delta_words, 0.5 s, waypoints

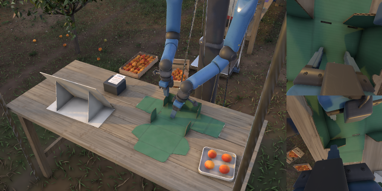R 114 1028 1341, 4 100 7, -54 8 -83, 0. L 167 1102 1246, -22 97 14, 54 0 84, 69. Base. Camera 1120, -2 61 79, 100 3 0

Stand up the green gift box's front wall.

R down 6 away 2 tipaway 0 open 1 L right 3 up 28 away 4 close 29 B500500500
